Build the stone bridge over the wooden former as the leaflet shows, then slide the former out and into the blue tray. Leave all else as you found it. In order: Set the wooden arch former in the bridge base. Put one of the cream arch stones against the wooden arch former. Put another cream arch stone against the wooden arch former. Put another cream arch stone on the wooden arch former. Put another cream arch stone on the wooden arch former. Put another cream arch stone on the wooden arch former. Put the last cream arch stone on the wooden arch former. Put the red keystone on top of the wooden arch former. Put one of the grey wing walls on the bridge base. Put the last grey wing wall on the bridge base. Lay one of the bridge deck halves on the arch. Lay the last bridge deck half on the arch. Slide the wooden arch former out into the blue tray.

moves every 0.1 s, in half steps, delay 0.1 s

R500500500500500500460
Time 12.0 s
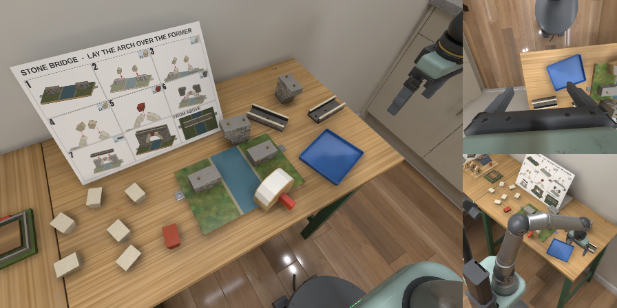C556 R607602356500600500412500452110e607511272

R488504493500498500460
R471508481500496500460
R451514468500494500470
R434520457500494500500
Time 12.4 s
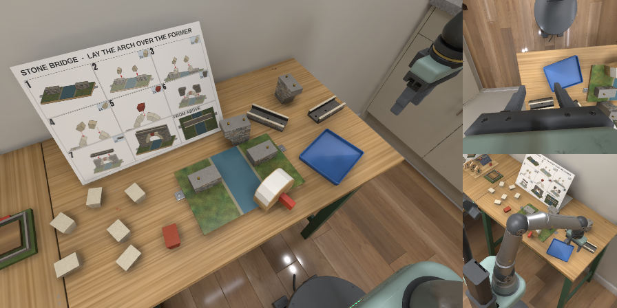C556 R602603353500600500413500450044e607510270

R422524450500492500500
R419522448500492500500
R419524448500492500500
R419524448500492500500
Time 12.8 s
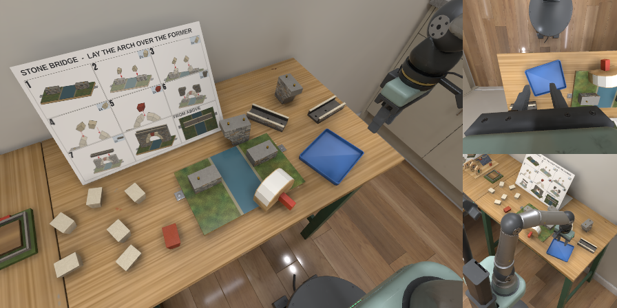C556 R583609341500600500417500445040e605509263

R418524446498492501500
R418524446498492501500
R419524448501492502500
R419524448501492502500
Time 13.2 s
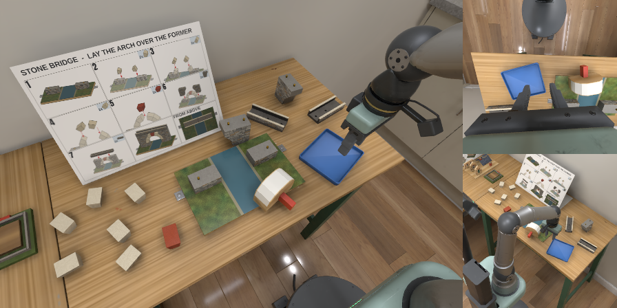C556 R565615329500600500420500440040e603509261

R420526447500492500500
R419528448498492501500
R421528448498492501500
R426530452500492500500
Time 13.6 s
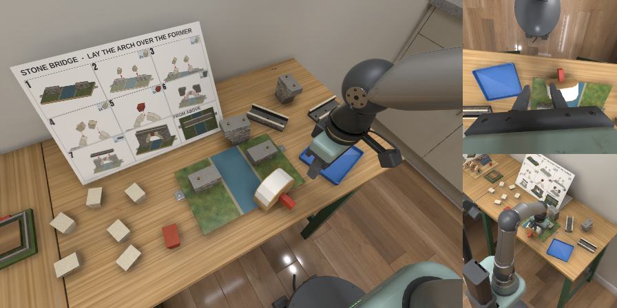C556 R548621317500600500424500435040e598510264

R440532463501492502500
R459530474499494503500
R479520485498496501500
R491510494500498500500
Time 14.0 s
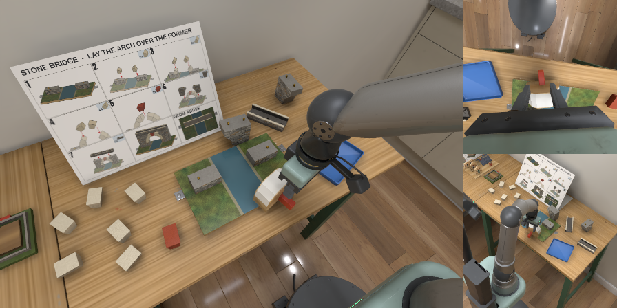C556 R538626311500600500427500432040e594511267

hold
hold
R500502500
R500526500
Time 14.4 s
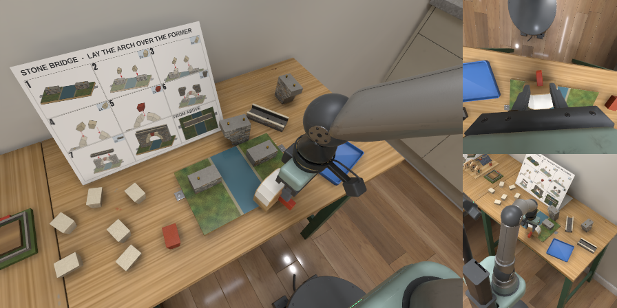C556 R538627311500600500427500431040e593511268

R501550502
R501558502
R500554500
R500544500
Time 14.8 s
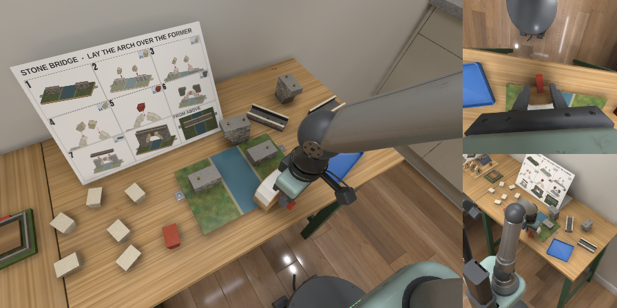C556 R538637311500600500427500431040e589513273

R500534500
R502526499
R500518500
hold
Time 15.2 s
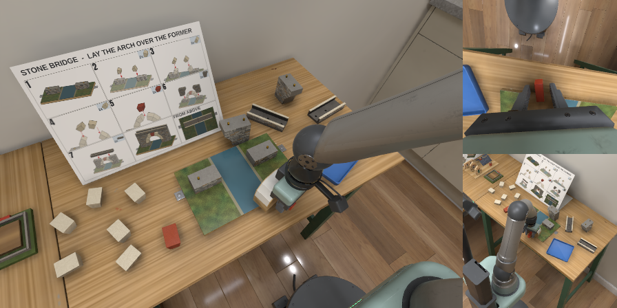C556 R538644311500600500427500431040e585515278

R500502500
R500500500500500500460
hold
hold
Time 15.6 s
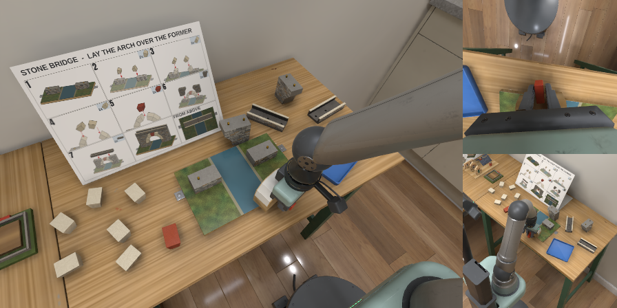C556 R538645311500600500427500431015e584516279

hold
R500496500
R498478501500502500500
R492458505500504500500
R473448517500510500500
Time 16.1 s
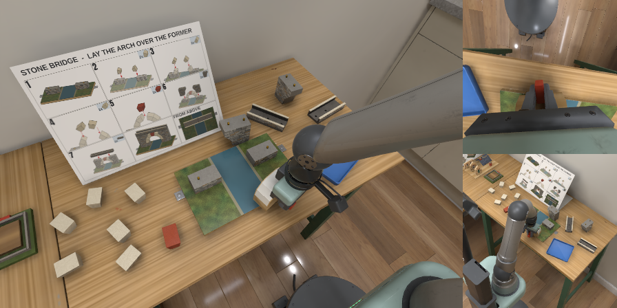C556 R538643311500600500427500432015e585515277

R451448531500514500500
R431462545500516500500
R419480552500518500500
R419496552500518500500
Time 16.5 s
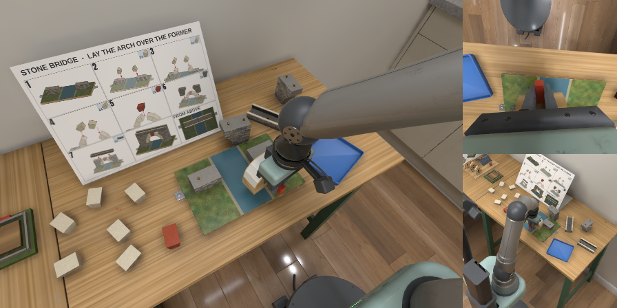C556 R528633317500600500421500439015e584516277

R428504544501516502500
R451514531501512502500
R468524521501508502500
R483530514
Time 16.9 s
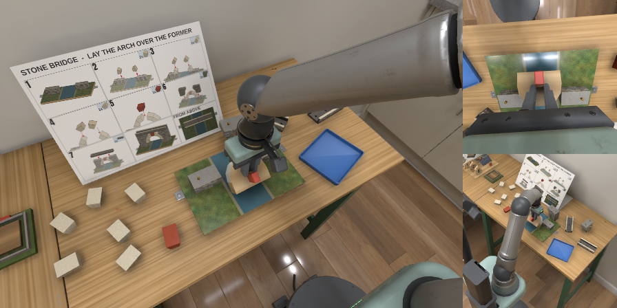C556 R513631326502600500413502450016e574522285

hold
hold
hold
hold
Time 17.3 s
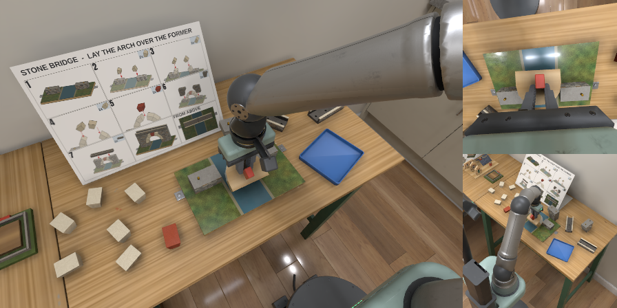C556 R511631327503600502412504453017e572523285

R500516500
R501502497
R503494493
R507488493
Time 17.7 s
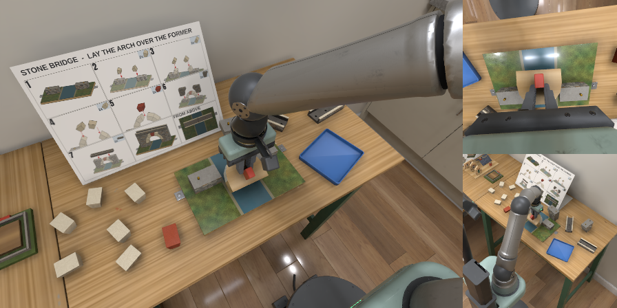C556 R511631327502600501413502451015e573522285

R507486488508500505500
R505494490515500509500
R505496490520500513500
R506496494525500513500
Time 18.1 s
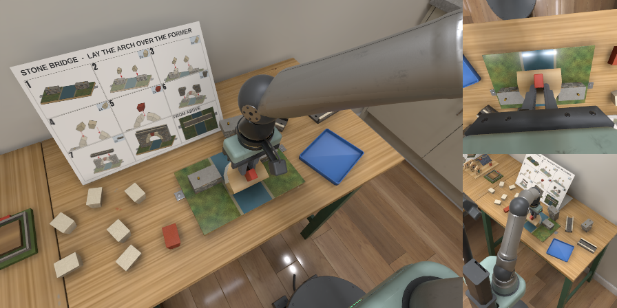C556 R513629325497600506413500451015e577519281

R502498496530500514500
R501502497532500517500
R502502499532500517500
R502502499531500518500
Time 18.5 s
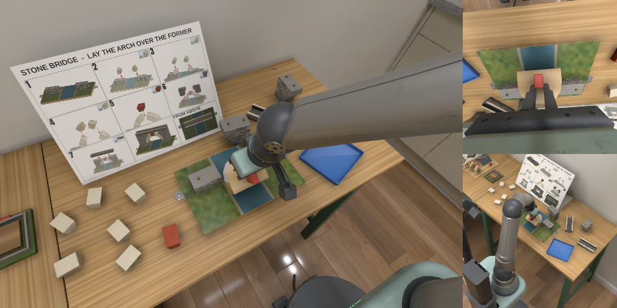C556 R513629324485595527413500451015e580515271

R501504497527500516500
R502504496525500513500
R502504496522500512500
R502504496518502510500e478504462
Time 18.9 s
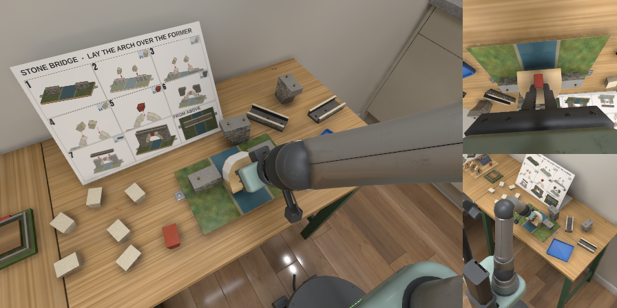C556 R514630324475585546413501451015e579514262

R501504497515502509500
R502506499514500507500
R502506496515500509500
R501504497519500511500
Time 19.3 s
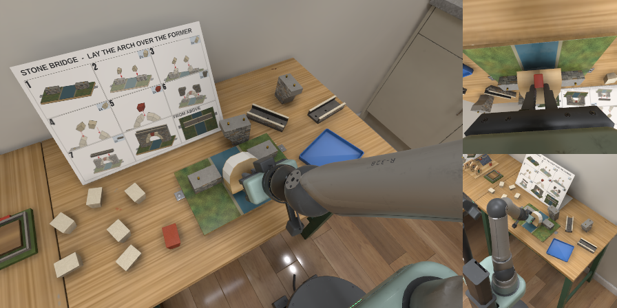C556 R514631323469577556413501451015e575514255

R500506496522500512500e481508503
R500506496519500511500
R500504496513500508500
hold
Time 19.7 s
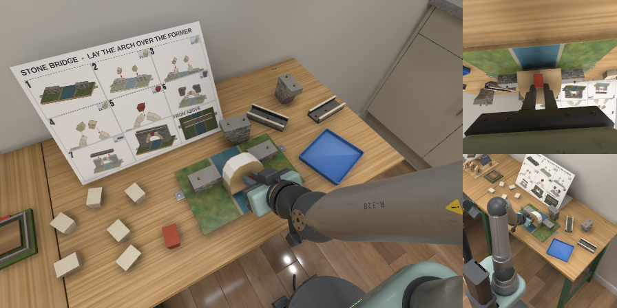C556 R514633322463564567413500451015e571516257

hold
hold
R500502500
R499506498
R499508498
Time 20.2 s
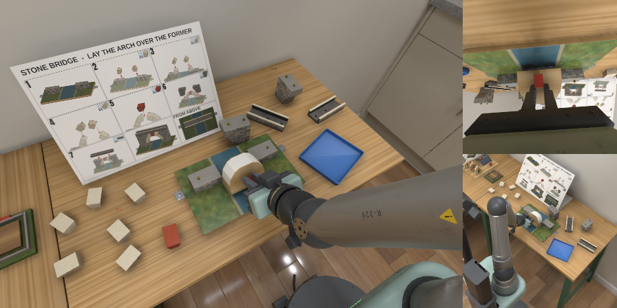C556 R515633322462563568413500451015e571516257

R501508497503500501500
R504508495504500502500
R503508493505498504500
R505512492504498502500e490506511
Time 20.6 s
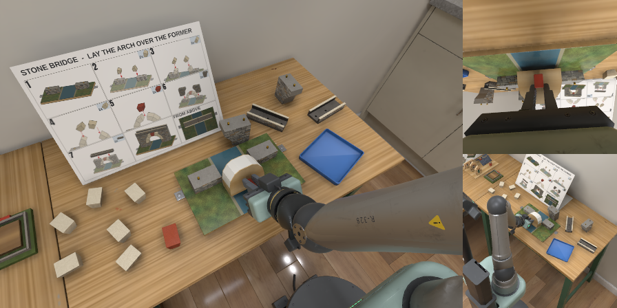C556 R515635321462561569413500451015e569517257

R503514491503500501500e490506514
R505514492502500503500e489508512
R505514492502500503500e486508511
R503512493503500501500e489506512
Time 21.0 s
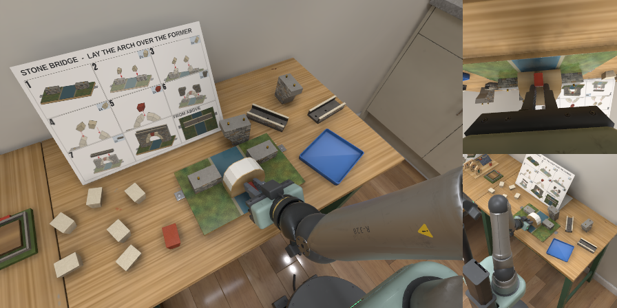C556 R516637320460558571413500451015e566519259

R501508497502500499525e493504512
R500506500e500502507
R500502500e501500502
hold
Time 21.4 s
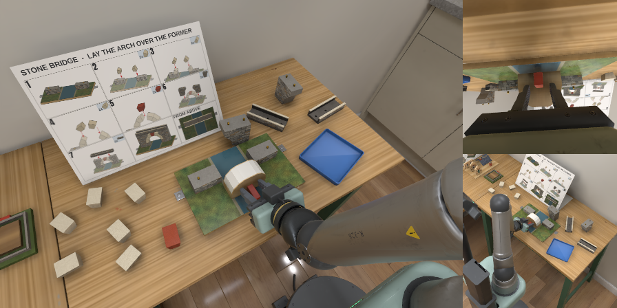C556 R516639319460556572413500451040e564520261

R500500500497500499500
R502500499492500495500
R503498498485500491500
R506498494474500486500
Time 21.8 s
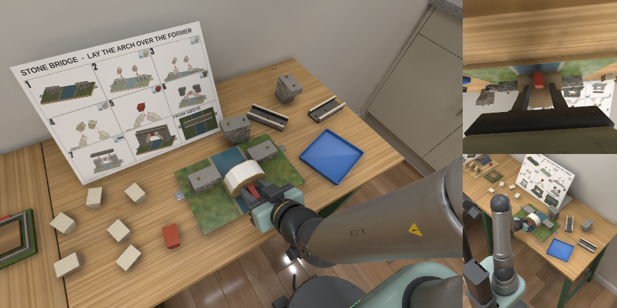C556 R516639319461559571413500451040e566519261

R505496492470500483500
R505496492473500484500
R503498493477500486500
R504498495478500488500
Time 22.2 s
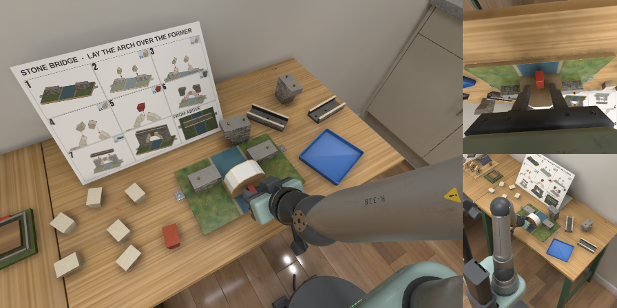C556 R517638317469576557413501451040e574515259

R502498496481500489500
R501498497483500492500
R501500497483500492500
R503500498485500491500
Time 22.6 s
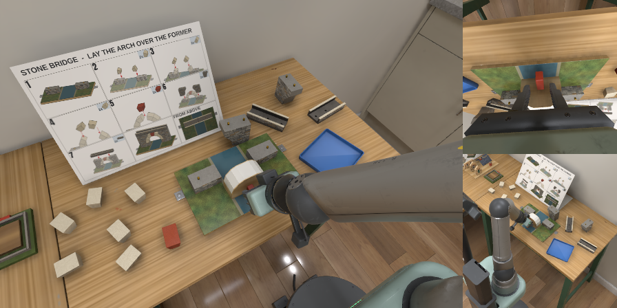C556 R518637316475585546413500451040e576514259

R503500498481500489500
R502500499474500486500
R500502500471500485500
R499502498474498486500
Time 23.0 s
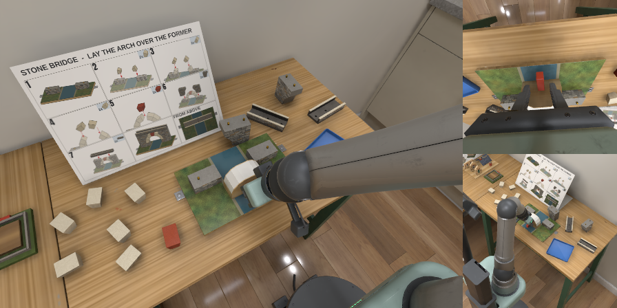C556 R518637316482593532412500452040e580514268

R501500497481498489500
R501500497490500495500
hold
hold
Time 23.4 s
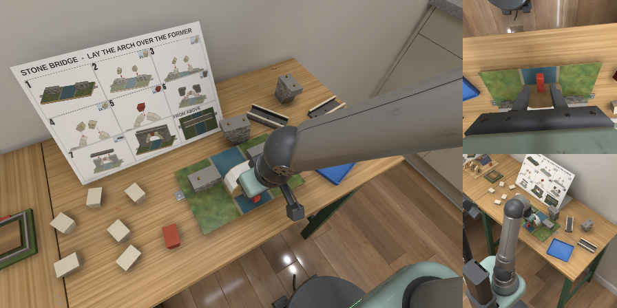C556 R518637316490598518413500451040e580516274

R498516504500496500500
R496530505
R498530504500498500500
R498524501
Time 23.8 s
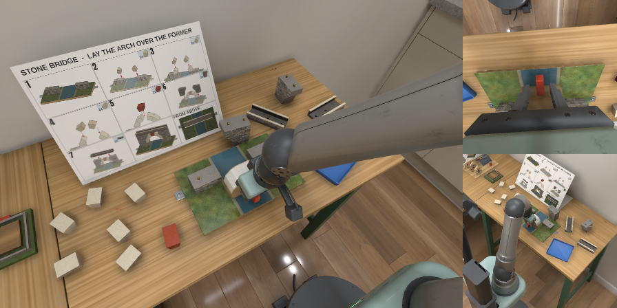C556 R518641316490598518413500450040e578517276

R498518501
R498512501
hold
R500502500
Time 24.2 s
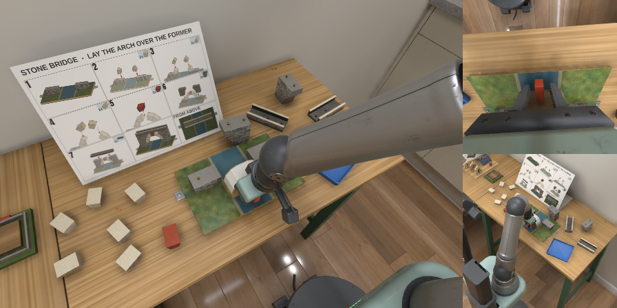C556 R517645317490598518414500450040e575519278

R500500500500500500460
hold
hold
hold
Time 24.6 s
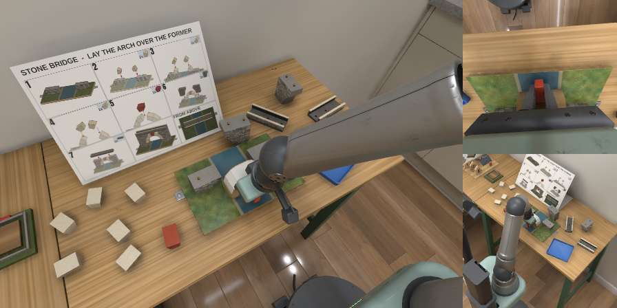C556 R517645317490598518414500450016e575519278

R500498500
R499482503
R499462506
R493446514
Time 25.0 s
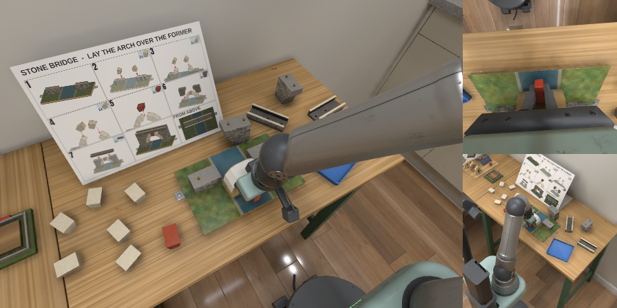C556 R517641317490598518414500450015e578517277

R484444527
R478460543500502500500
R474482552
R478506540500502500500
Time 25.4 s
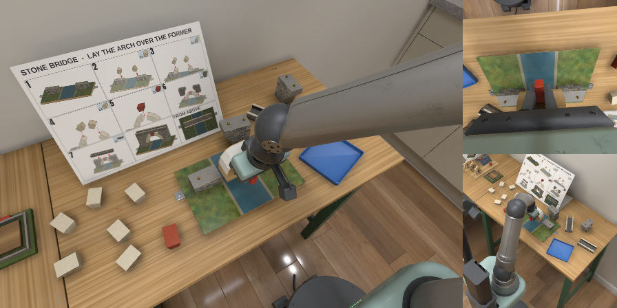C556 R513632324490598518413500450015e580517277

R486520523
R494516509
hold
hold
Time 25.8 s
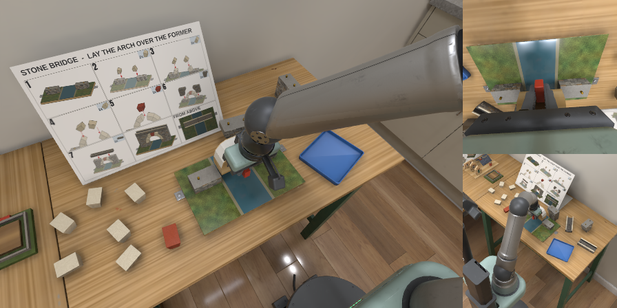C556 R511635329490598518413500451015e576520282

R501504502
R501508502502502499500
R500510500
R500510500
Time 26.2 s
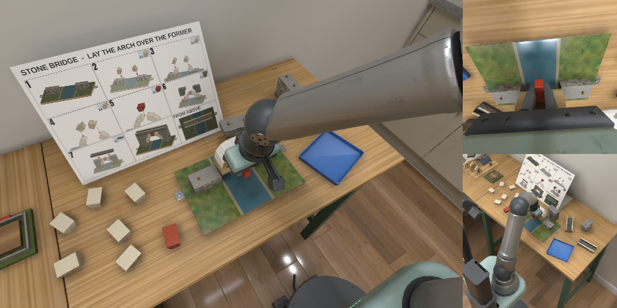C556 R511636329490598518413500451015e575520282

R500518500
R500526500
R499534498
R501530502499500503500
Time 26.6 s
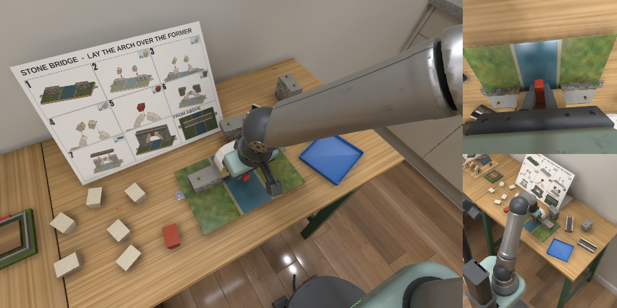C556 R511641329491598519412501452016e573521283

R500520500
R500514500
R500506500
hold
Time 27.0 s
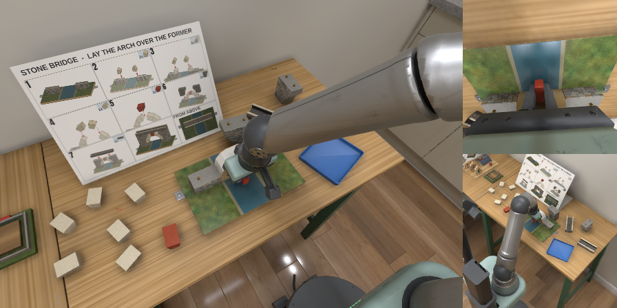C556 R511645329489598519413500451016e571523285

hold
R500502500499500498520
hold
hold
hold
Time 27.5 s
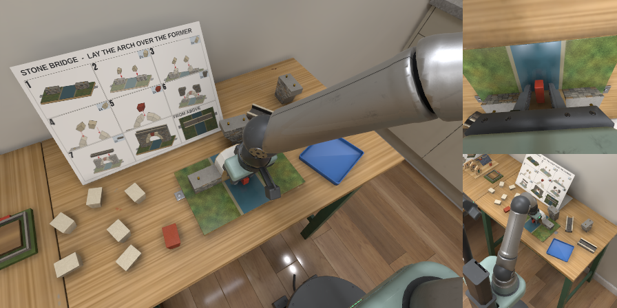C556 R511645329490598518413500452035e571523285

R500496500
R501476497
R502452496500500500527
R501428494501498502500
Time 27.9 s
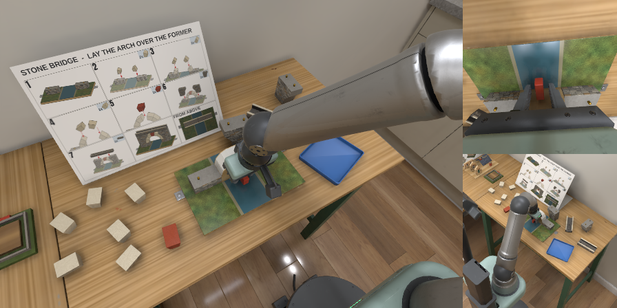C556 R511640328490598518413500452050e574521283

R497414492501494502500
R481424489498482504500
R457444489497472507500
R433466489497466509500
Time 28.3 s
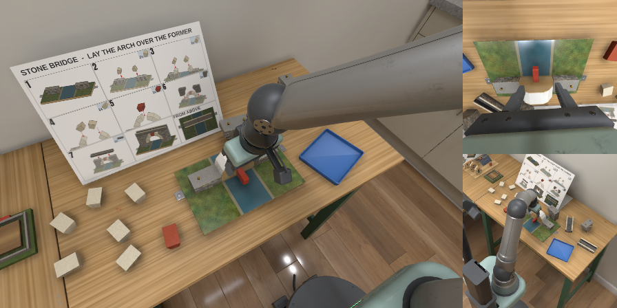C556 R508625327486598517418498443063e580517278

R415484486498466511500
R407500489499466510500
R405510485500466512500
R408516486501466513500
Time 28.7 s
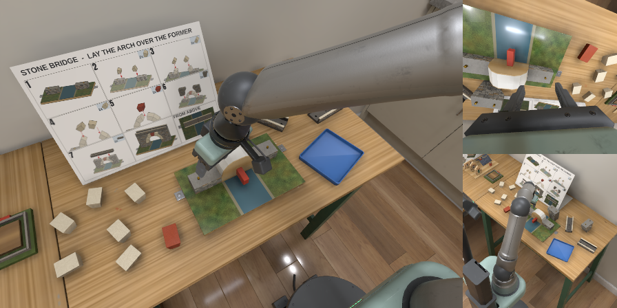C556 R489622324475596510436492424063e576520283

R409518488503466512500e463540546
R408522490503468512500
R408522490504468514500
R409520488505468516500
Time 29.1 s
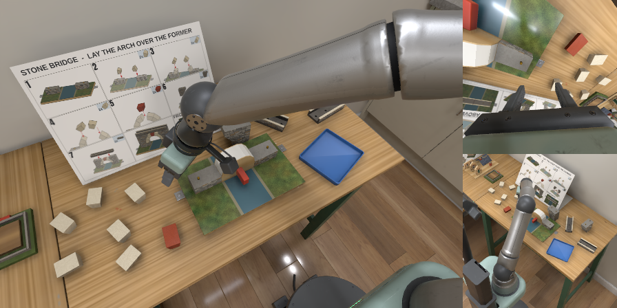C556 R469627321464593504458488410063e568529293

R409522488505468516500
R409522488505468516500
R409522488508468516500
R410522489508468516500
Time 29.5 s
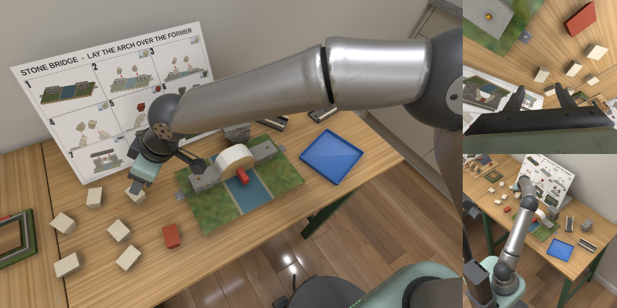C556 R449631318454589498483489402063e558541300

R410524489508470516500
R414526489509470518500
R423526488509472518500
R442526492510476515500
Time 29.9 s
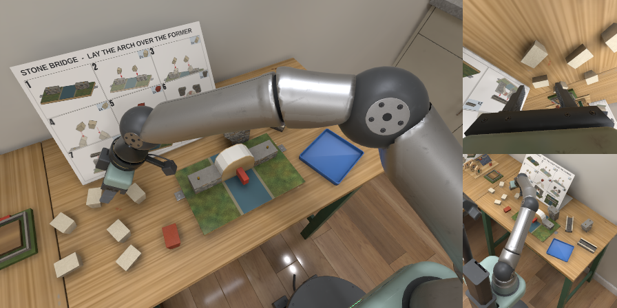C556 R429637315445583491507494400063e547556305

R460524493509480513500
R478514495
R494504502502498503500
hold
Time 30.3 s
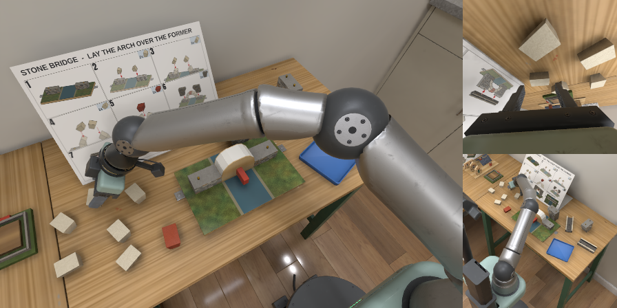C556 R422641315440579488519500402063e542566308

R500500500
R499504498
R493516497
R489528498500498500500
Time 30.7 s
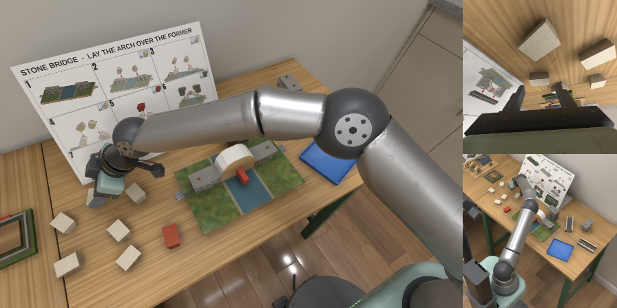C556 R422641314440579489519500402063e542566308

R490530499
R493526500
R493518500
R494514499500500500460
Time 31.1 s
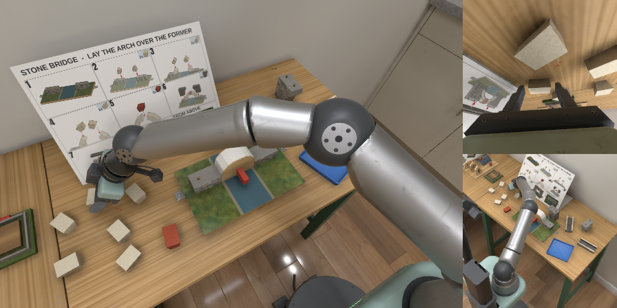C556 R419648314440579488520500402063e539572307

R497506499500500500460
R500500500500500500460
R500500500500500500490
R501496502500500500490
R506480501502500496490
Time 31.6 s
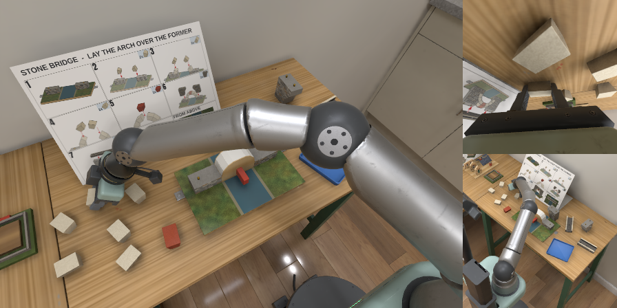C556 R419648314440579488520500402043e539572307

R514462503507498488500
R543452508515496471500
R575452516521494458500
R596456519523492454500
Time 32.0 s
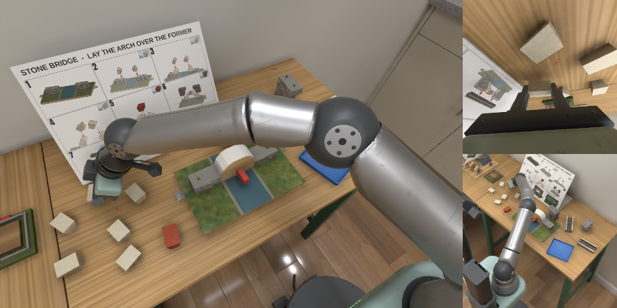C556 R424642315449585492522504402043e539566304

R605468523523492452500
R612474523522492450500
R615476523521492448500
R616480525518492448500e511472484
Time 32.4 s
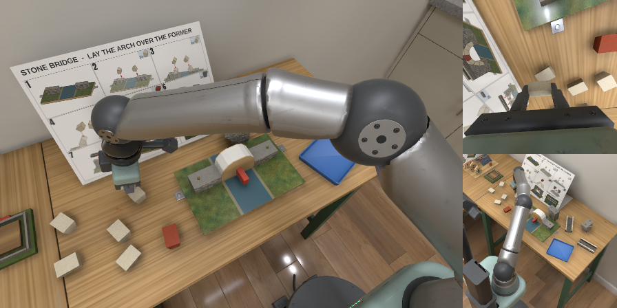C556 R446634320481598506530512405043e543553297

R615482523517492449500e508478487
R616486525516492447500e506482487
R614490522516492447500
R606500520513492446500
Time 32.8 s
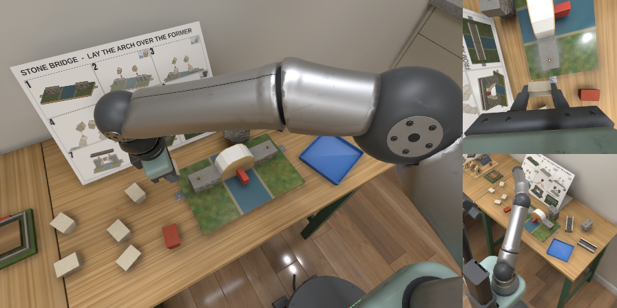C556 R471630325518597519541511409043e545547294

R593508518511494447500
R564520514509494456500
R536526508507496467500
R517518504
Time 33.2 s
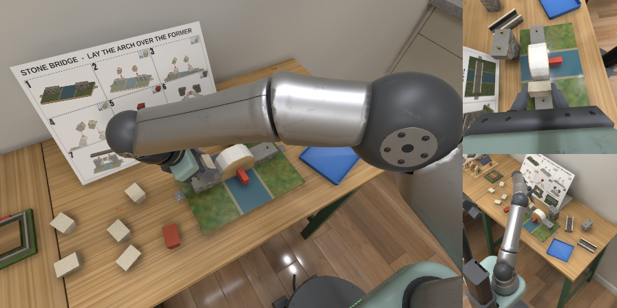C556 R491632329551581530548502413043e541550291

R504506502501500494500
hold
R500502500
R502502499
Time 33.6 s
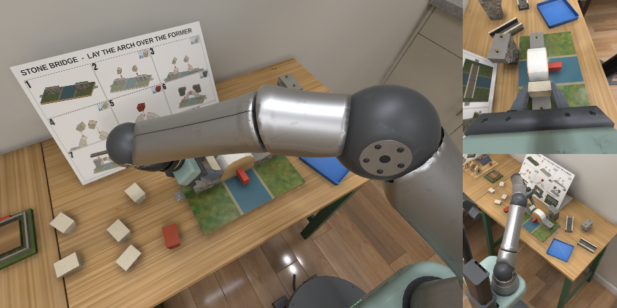C556 R492633330555577531548500413043e540551291

R503510501
R503520505
R503520505
R504514502
